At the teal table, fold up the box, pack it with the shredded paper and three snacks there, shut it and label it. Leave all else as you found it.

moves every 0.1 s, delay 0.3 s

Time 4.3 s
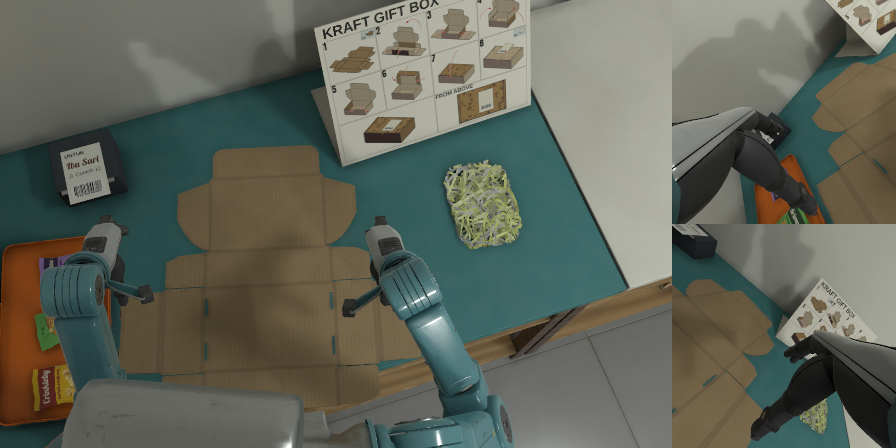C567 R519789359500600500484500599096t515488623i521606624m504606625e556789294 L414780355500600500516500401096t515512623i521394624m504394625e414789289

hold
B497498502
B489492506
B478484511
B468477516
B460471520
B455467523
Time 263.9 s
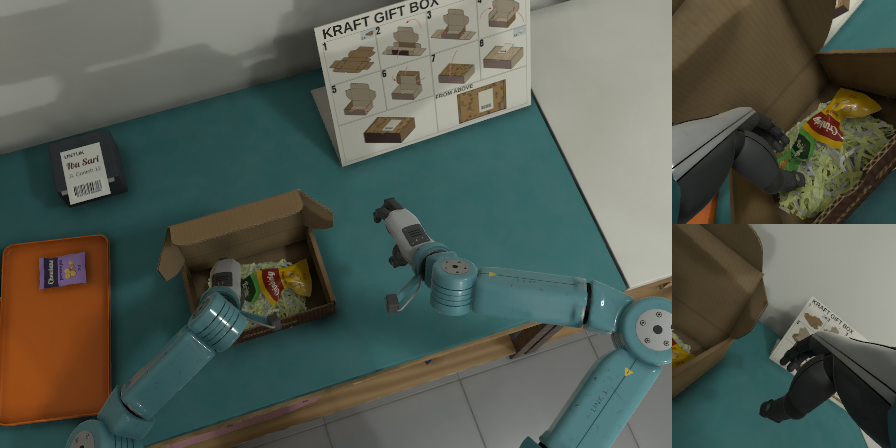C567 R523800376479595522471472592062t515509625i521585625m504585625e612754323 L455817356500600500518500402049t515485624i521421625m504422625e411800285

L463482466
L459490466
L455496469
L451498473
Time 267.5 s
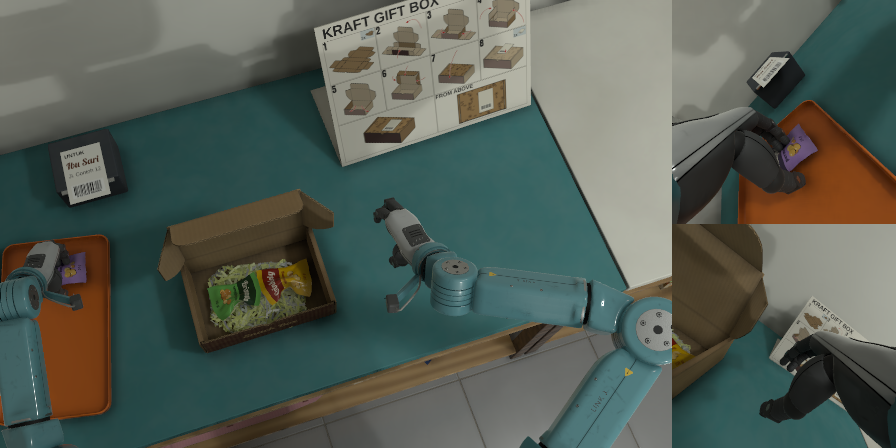C567 R523800375479595522471472592062t515509625i521585625m504585625e612754323 L373828365500600500518500402041t515480625i522424626m503424626e395792273

Lt501492500i500505500m500504501
Lt501492500i499506500m500505500
Lt501491499m500505499
Lt501491499i499506499m500506499
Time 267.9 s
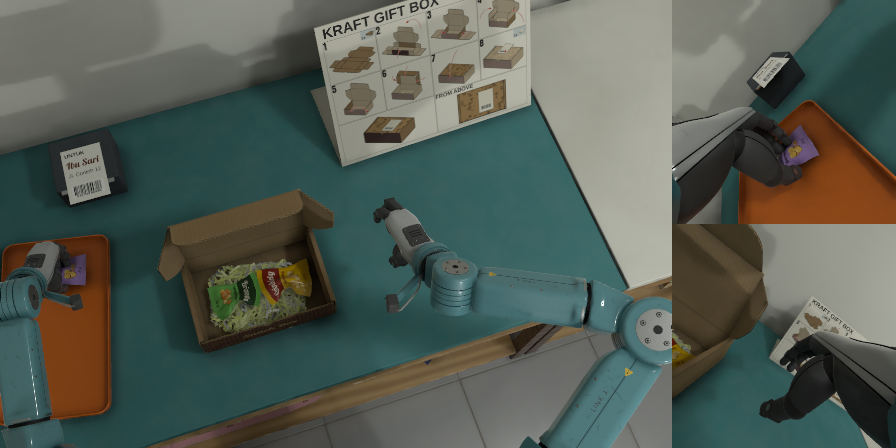C567 R523800375479595522471472592062t515509625i521585625m504585625e612754323 L373828365500600500518500402028t516471625i523428626m503428627e395792273

Lt501491498i500507498m500505499
Lt501491498i500507499m500505499
Lm501505499
Lt501495499i499505499m501505499
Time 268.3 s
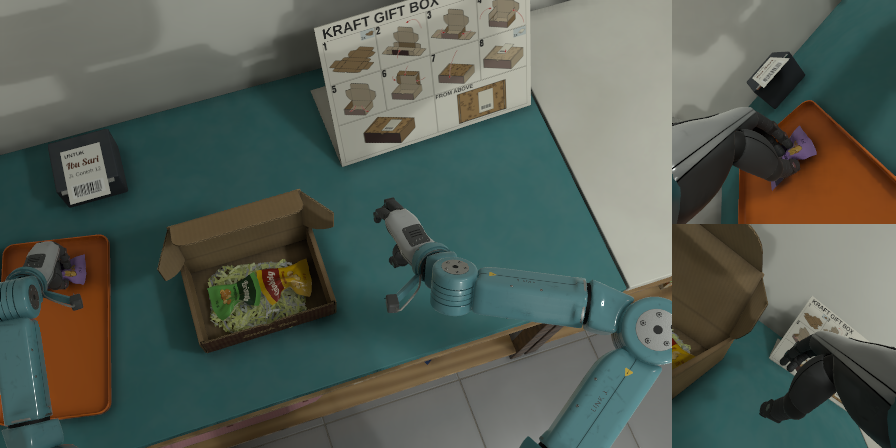C567 R523800375479595522471472592062t515509625i521585625m504585625e612754323 L373828365500600500518500402016t517464625i522433626m503433626e395792273

Li499506499m501505499
Li499506499m500505499
Lt497502501i499502500m500502500
Lt497498501i499505500m500505500
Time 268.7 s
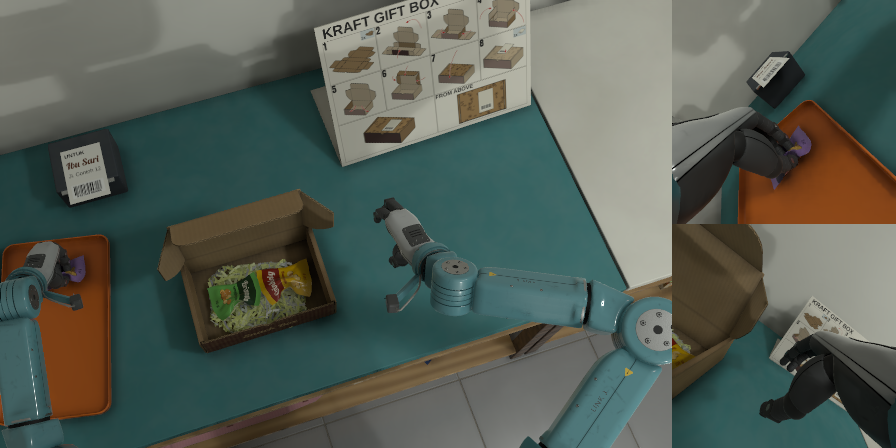C567 R523800375479595522471472592062t515509625i521585625m504585625e612754323 L373828365500600500518500402007t518459624i522438625m504438625e395792273

hold
Lt499494500i500505500m500505500
Lt500493499i500507499m500506499
Lt500493499m500506500
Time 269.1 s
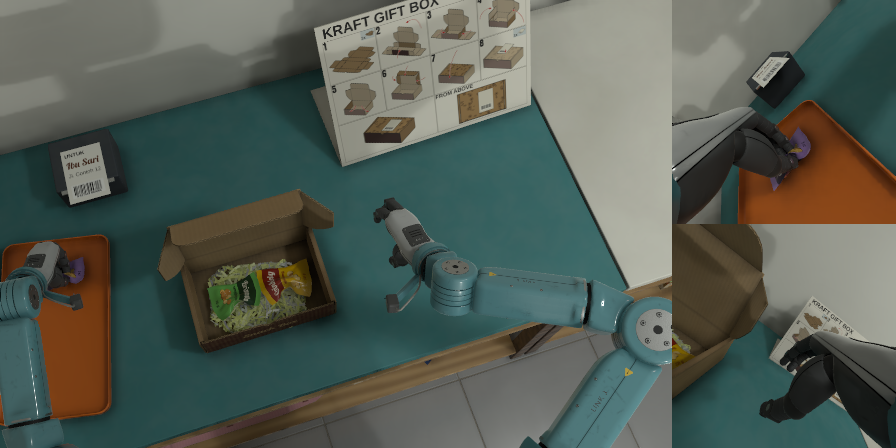C567 R523800375479595522471472592062t515509625i521585625m504585625e612754323 L373828365500600500518500402004t516460625i521441626m504441626e395792273

Lt500498499i500508499m500506499
Li500503499m500507499
Lm500508499
Lt500495498i499503499m500505499
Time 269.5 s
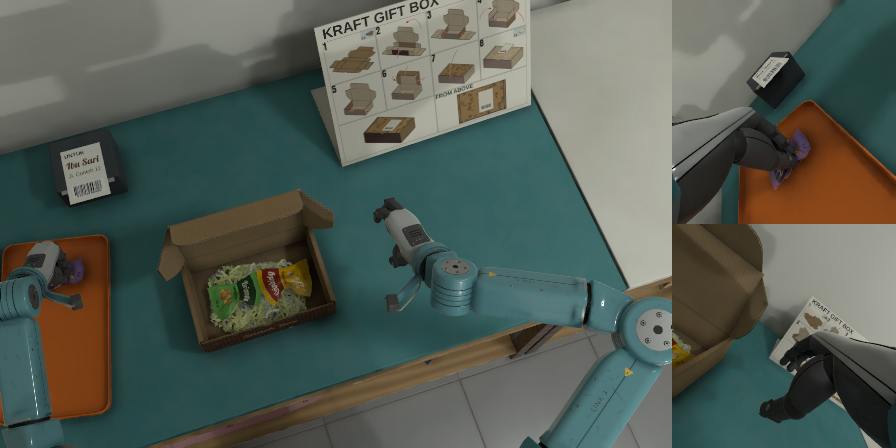C567 R523800375479595522471472592062t515509625i521585625m504585625e612754323 L373828365500600500518500402001t515461626i522445627m504446626e395792273

Lt500490497i499507498m501502498
Lt501485495i499511497m501503497
L500501500t501481493i499513495m501505496
L500493500
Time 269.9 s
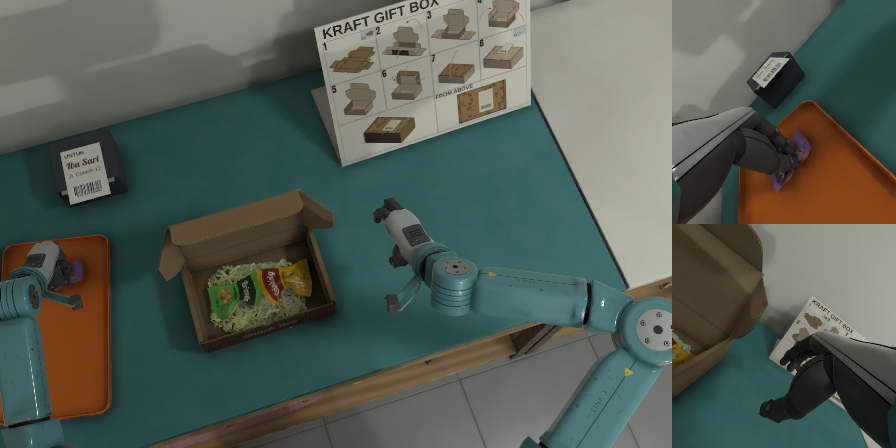C567 R523800375479595522471472592062t515509625i521585625m504585625e612754323 L373828365500600500518500402000t516462626i521445626m503448627e395792273

L500484500
L500470500
L500461500
L500457500
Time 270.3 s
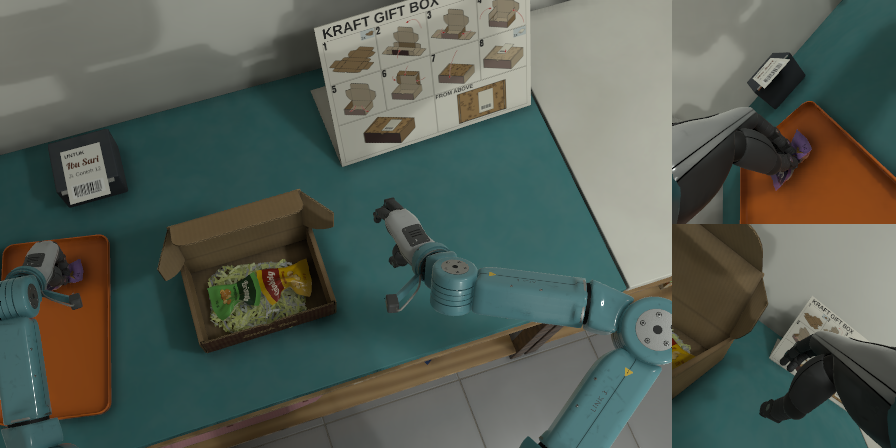C567 R523800375479595522471472592062t515509625i521585625m504585625e612754323 L373824365500600500518500402000t516461625i521446626m504448626e394791273

L500459500
L500473501
L500490501
hold
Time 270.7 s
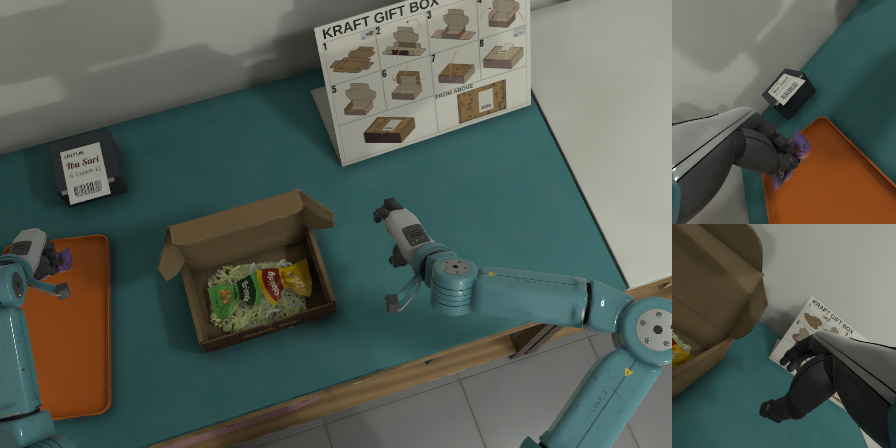C567 R523800375479595522471472592062t515509625i521585625m504585625e612754323 L373808365500600500518500402000t516461625i521446626m504448626e394782276

hold
hold
hold
hold
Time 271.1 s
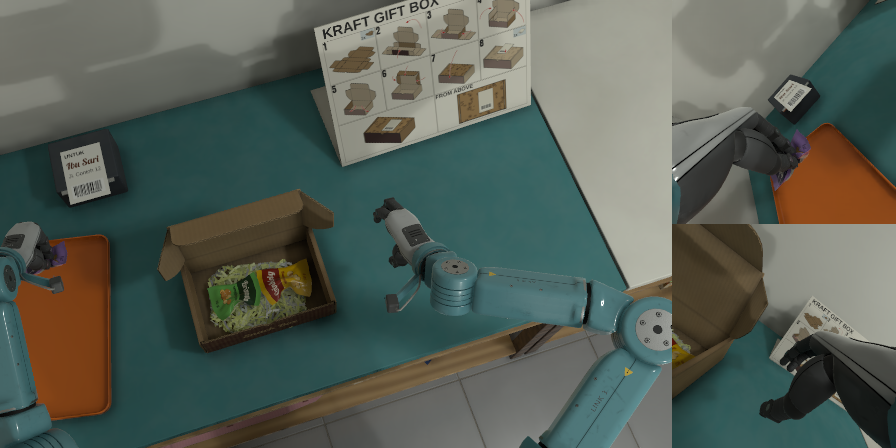C567 R523800375479595522471472592062t515509625i521585625m504585625e612754323 L373805365500600500518500402000t515460625i521446626m504448626e394781277

hold
hold
hold
hold
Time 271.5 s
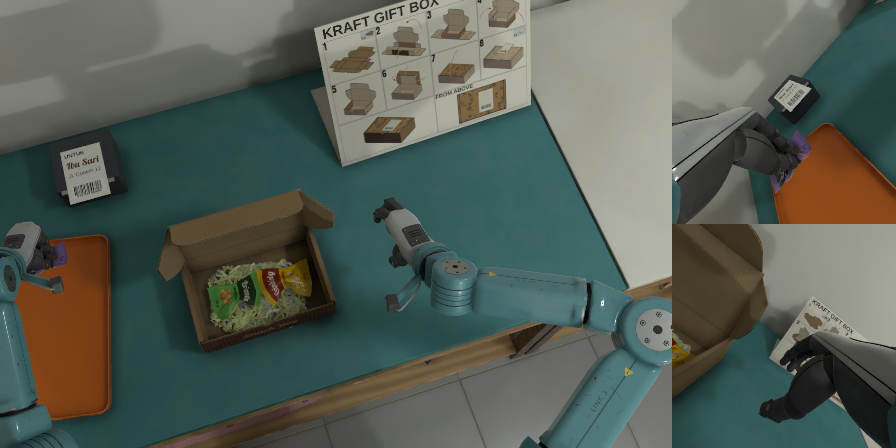C567 R523800375479595522471472592062t515509625i521585625m504585625e612754323 L373806365500600500518500402000t515460625i521446626m504448625e394781277

hold
hold
hold
hold
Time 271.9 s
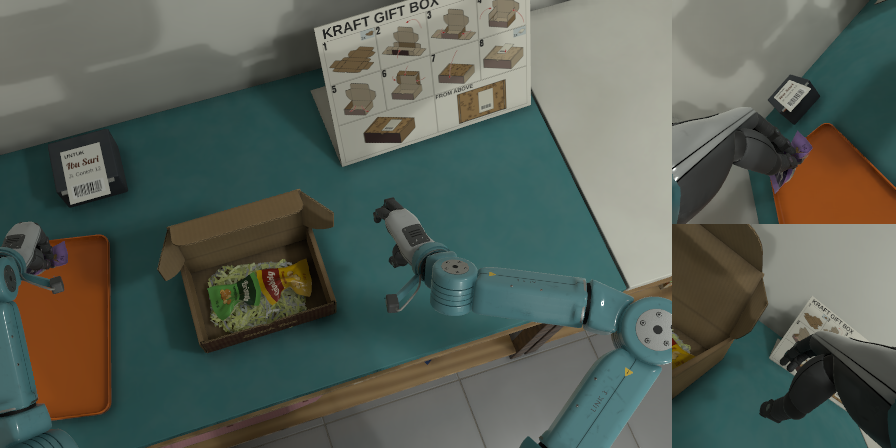C567 R523800375479595522471472592062t515509625i521585625m504585625e612754323 L373806365500600500518500402000t515460625i521446626m504448625e394781277

hold
hold
hold
hold
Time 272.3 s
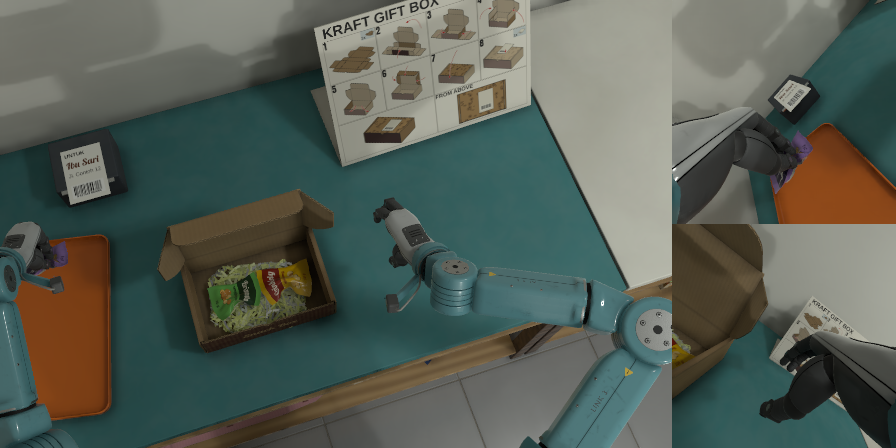C567 R523800375479595522471472592062t515509625i521585625m504585625e612754323 L373806365500600500518500402000t515460625i521446626m504448625e394781277

hold
hold
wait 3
Lt502483494
hold
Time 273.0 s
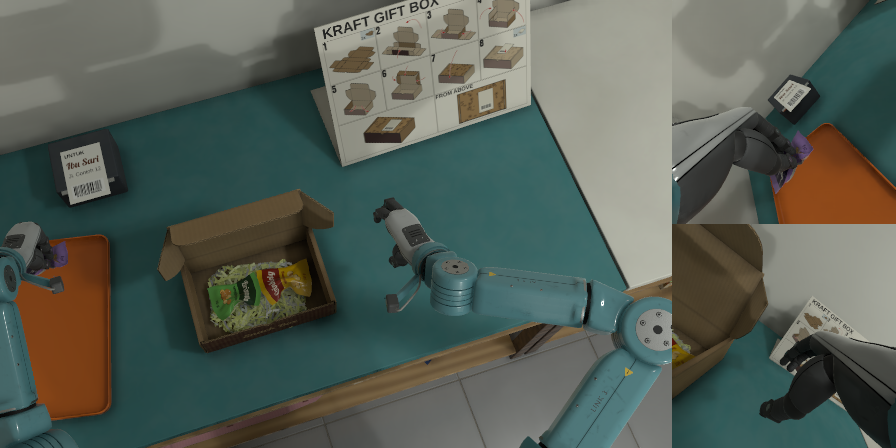C567 R523800375479595522471472592062t515509625i521585625m504585625e612754323 L373806365500600500518500402000t515460625i521446626m504448625e394781277

hold
hold
hold
hold
hold
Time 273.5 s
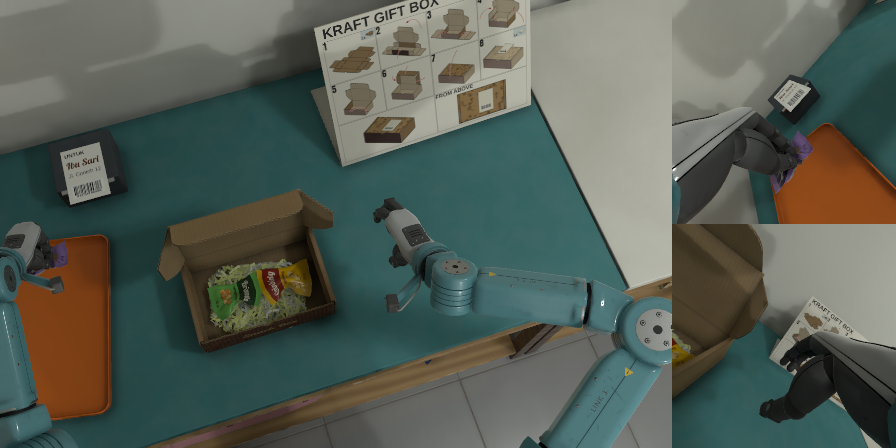C567 R523800375479595522471472592062t515509625i521585625m504585625e612754323 L373806365500600500518500402000t515460625i521446626m504448625e394781277

hold
hold
hold
hold
hold
